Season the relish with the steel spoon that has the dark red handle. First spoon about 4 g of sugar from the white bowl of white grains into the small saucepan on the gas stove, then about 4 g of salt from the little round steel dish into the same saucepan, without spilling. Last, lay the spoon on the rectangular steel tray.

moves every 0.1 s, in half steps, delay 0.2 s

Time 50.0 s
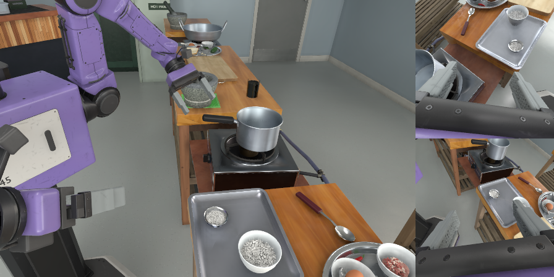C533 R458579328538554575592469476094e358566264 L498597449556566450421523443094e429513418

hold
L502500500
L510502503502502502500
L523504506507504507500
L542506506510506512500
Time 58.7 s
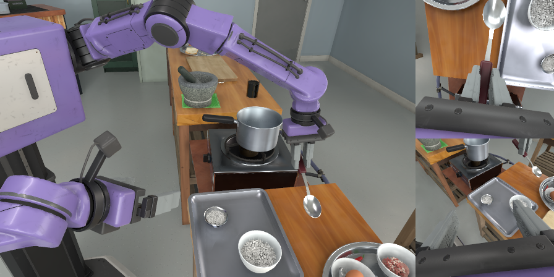C533 R480592342547553571587488452094e381546268 L564612392510599494401510499020e481524398

R544602529505516509500 L442510455532534503500
R544600527507516509500 L442514453532532503500
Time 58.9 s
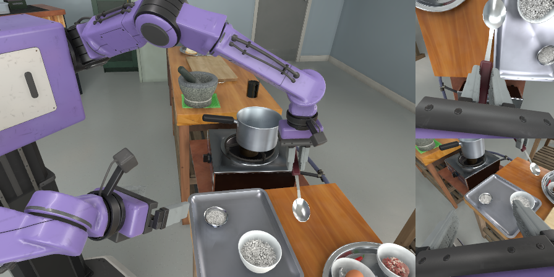C533 R484601345548553570585491448094e385550270 L559612388509600502401509510020e477523392

R542594527507516509500 L442518453530530503500
R539586524505514509500 L446520453528528504500e464512460
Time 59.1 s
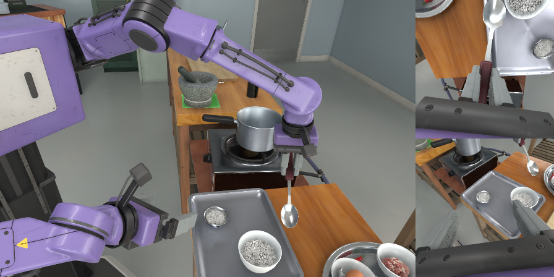C533 R487607347549553569583494445094e388552271 L556612385509599509402507518020e475524389

R530568519503510507500 L457518463522522503500e474506474
R522548514501508504500 L468514473516516502500e486502486
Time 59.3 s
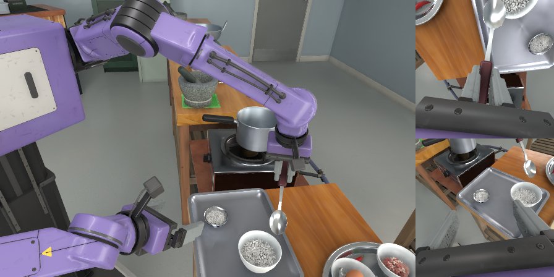C533 R491615349551553568581497442094e392557274 L551614381509598517404505527020e471525384

R513526506 L482506485
R506512503 L491502493504504501500
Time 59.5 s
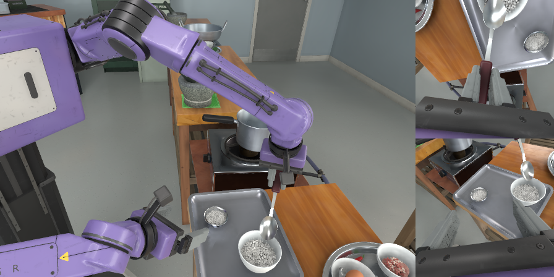C533 R493621351551554567580499439094e395561277 L547616378510597523406502534020e468526381

hold
hold
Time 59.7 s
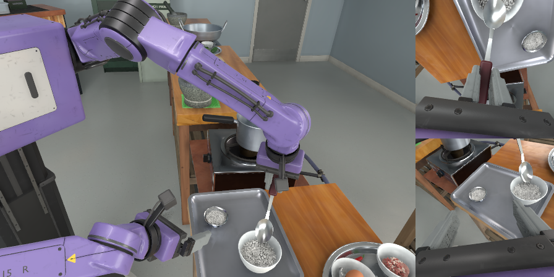C533 R494623352552554566579500438094e396563279 L546616376510596525407501536020e467526380

hold
L497514495502500500500
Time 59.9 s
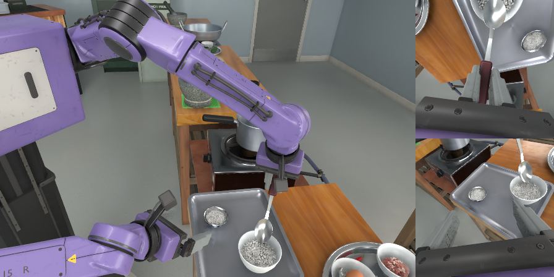C533 R494624352552554566579500438094e396563279 L546616376510596525407500536020e467526380

L495530491506500499500e508516501
L494546487509500497500e512526500
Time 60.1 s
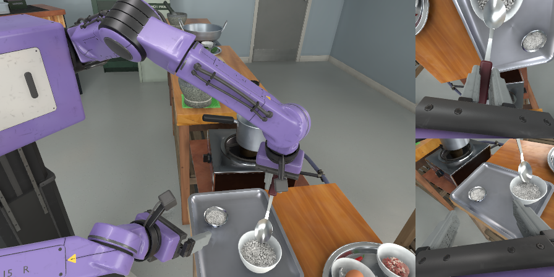C533 R494624352552554566579500438094e396563279 L546616376510596525407500536020e467526380

L494550487e516522504
L494550487e517520507
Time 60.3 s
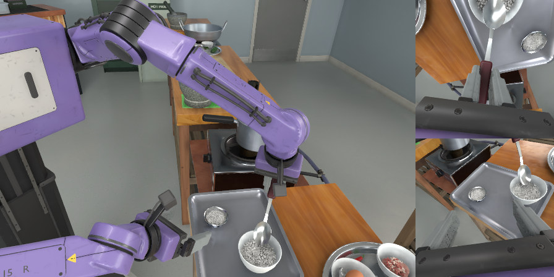C533 R494624352552554566579500438094e396563279 L545620375510596528407500536020e468528380

L496546489496498501500e522514515
L497540493487498504500e525508520
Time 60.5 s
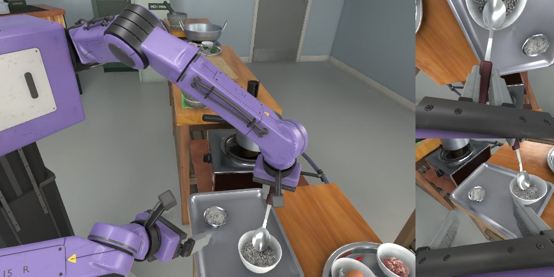C533 R494624351552554566578500438094e396563279 L545624374511595529407500536020e469529380

L498538498479500507500e528500527
L500536500470500512500
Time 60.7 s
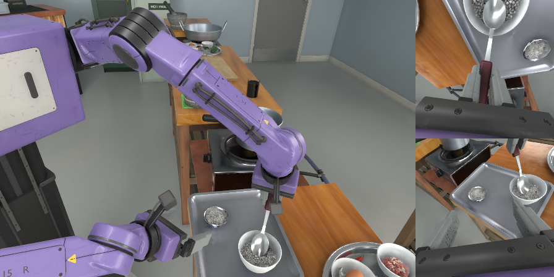C533 R494623351552554566578500438094e396563279 L544627373510595528407500536020e471531381

L500534500466500513500
L502526502466500513500
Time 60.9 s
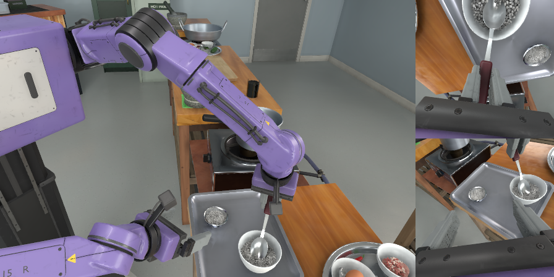C533 R494623352552554566579500438094e396563279 L544631373507598519407500536020e474531385

L501516504470500512500
L501498504478500509500
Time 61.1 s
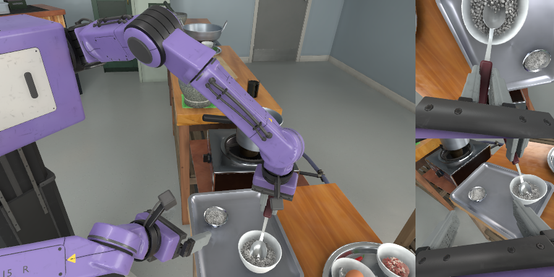C533 R494623352552554566579500438094e396563279 L544634373503600509407500536020e478530389

L500484502487500506500
L500472500493500503500
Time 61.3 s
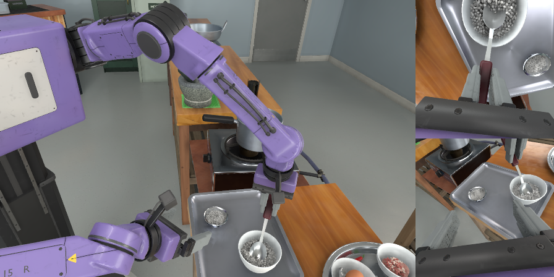C533 R494624352552554566579500438094e396563279 L545635374500600501407500536020e480529393

L499470504496500501500
L503482509489500504500
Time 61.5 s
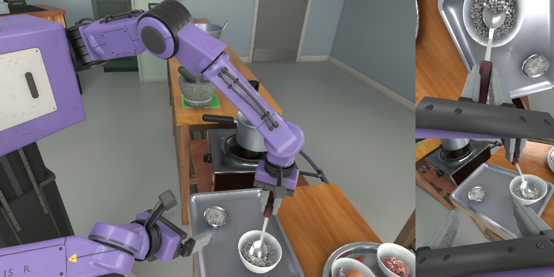C533 R494624352552554566579500438094e396563279 L545633374499600499407500536020e481527394

L506498513481500507500
L507516519468500513500
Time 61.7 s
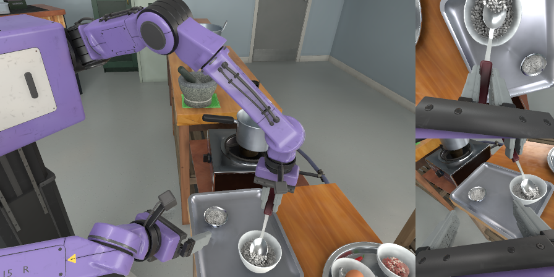C533 R494623351552554566579500438094e396563279 L545630374499600497407500536020e481525396

L509524520461500516500
L507530519457500518500
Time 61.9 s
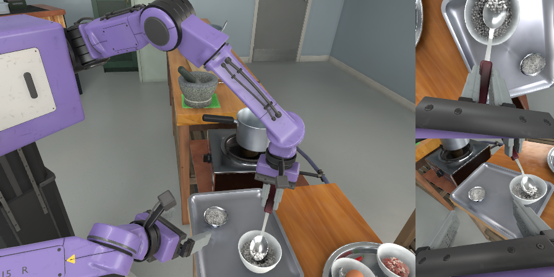C533 R494623351552554566578500438094e396563279 L545631375496599489407500536020e484526400

L506532515455500517500
L504532513455500515500
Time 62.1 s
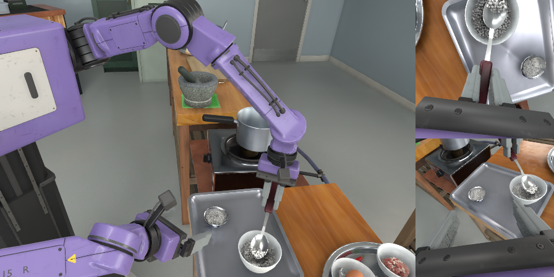C533 R494624352552554566579500438094e396563279 L546634377490597477407499536020e488528408

L503528509459500516500
L503522507466498513500
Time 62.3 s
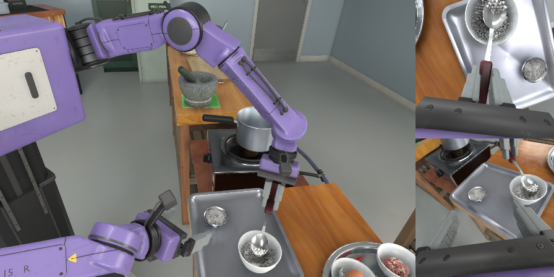C533 R494624352552554566578500438094e396563279 L546636378487594468407499536020e490530411

L502516502476498509500
L500508502485498504500
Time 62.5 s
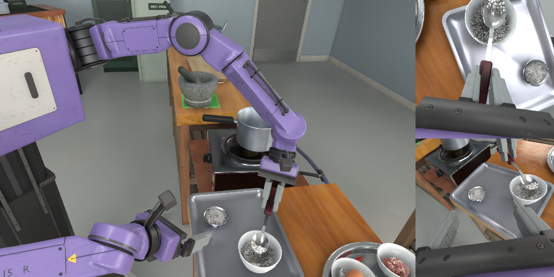C533 R494623352552554566578500438094e396563279 L547639379482587455407499536020e494537421

L500502500494500501500
L498500500
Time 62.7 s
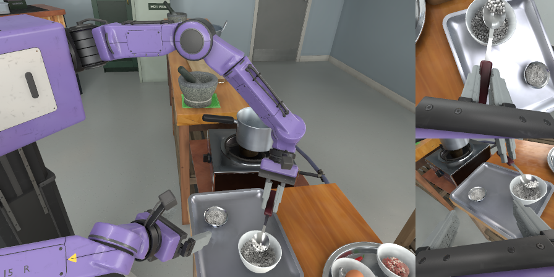C533 R494624352552554566578500438094e396563279 L547640379481585451407500536020e495539422

hold
hold
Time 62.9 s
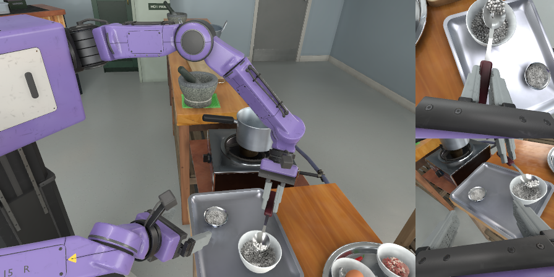C533 R494623352552554566579500438094e396563279 L547640379481584449407500536020e495540423

hold
hold
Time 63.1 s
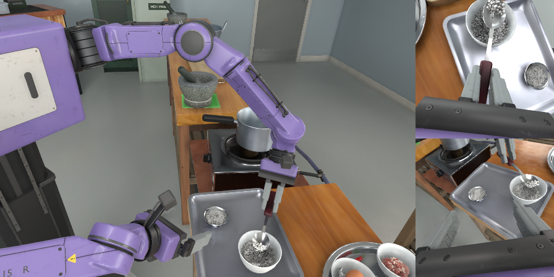C533 R494623352552554566579500438094e396563279 L547640379481584449407500536020e495540423

hold
L500494514500498500500
